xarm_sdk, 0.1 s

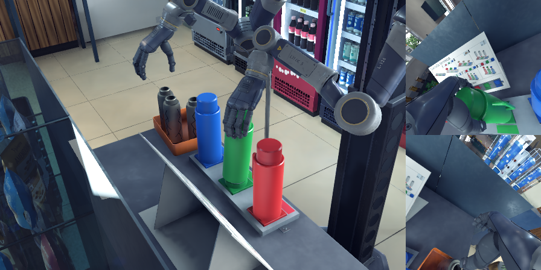R 464 -394 301, 0 0 -100, 98 -18 0, 79, tips 15 0 124, 21 93 125, 4 93 125, -12 94 121, -27 92 108. L 400 -82 226, 0 0 -100, -96 -27 0, 69, tips 15 -4 124, 21 -88 125, 5 -88 126, -13 -83 122, -28 -84 109. Base. Camera 1020 658 844, -46 -69 -55, -81 59 -6
right.set_servo_cartesian([463.8, -393.8, 301.4, 179.9, 0.1, 79.6])
right.set_gripper_position(695)
right.move_thumb(15.0, -0.2, 124.3)
right.move_index(21.4, 93.1, 125.4)
right.move_middle(4.3, 93.5, 125.2)
right.move_ring(-12.2, 93.9, 121.4)
right.move_little(-27.2, 92.0, 108.2)
left.set_servo_cartesian([399.6, -82.4, 226.4, 179.9, 0.1, -74.5])
left.set_gripper_position(612)
left.move_thumb(15.3, -3.8, 124.5)
left.move_index(21.3, -88.3, 125.4)
left.move_middle(4.6, -87.5, 125.5)
left.move_ring(-12.6, -82.7, 121.6)
left.move_little(-27.7, -84.1, 109.1)
base.move(0.0, 0.0, 0.0)

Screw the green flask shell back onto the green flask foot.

right.set_servo_cartesian([463.7, -393.8, 301.4, 179.9, 0.1, 79.6])
right.set_gripper_position(691)
right.move_thumb(15.1, -0.1, 124.3)
right.move_index(21.4, 92.6, 125.4)
right.move_middle(4.4, 93.5, 125.2)
right.move_ring(-12.1, 94.4, 122.0)
right.move_little(-28.0, 95.0, 107.2)
left.set_servo_cartesian([398.8, -79.6, 221.8, 179.9, 0.2, -74.0])
left.set_gripper_position(479)
left.move_thumb(15.0, -21.0, 123.7)
left.move_index(19.7, -76.9, 125.3)
left.move_middle(5.5, -81.2, 124.7)
left.move_ring(-12.6, -83.3, 121.6)
left.move_little(-27.9, -84.0, 109.3)
base.move(0.2, 0.0, 0.0)
